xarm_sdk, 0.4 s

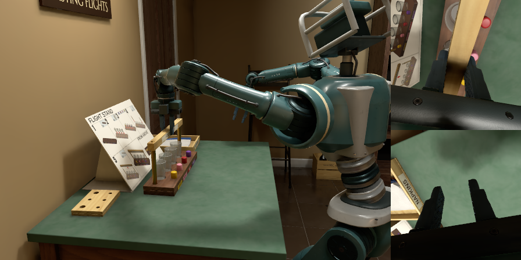R 622 -161 138, 24 18 -95, -78 -54 -31, 35. L 556 313 174, 1 0 -100, -78 -63 -1, 23. Base. Camera -460 1009 488, 75 -62 -25, -64 -77 -3
right.set_servo_cartesian([621.8, -160.7, 138.4, -162.2, 0.7, -55.1])
right.set_gripper_position(271)
left.set_servo_cartesian([555.9, 313.1, 173.9, -179.7, -0.5, -51.3])
left.set_gripper_position(179)
base.move(0.0, 0.0, 0.0)

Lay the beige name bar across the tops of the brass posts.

right.set_servo_cartesian([622.9, -160.2, 137.8, -162.3, 0.7, -55.1])
left.set_servo_cartesian([556.0, 313.7, 169.9, -180.2, -0.6, -51.3])
left.set_gripper_position(0)
base.move(0.0, 0.2, 0.0)
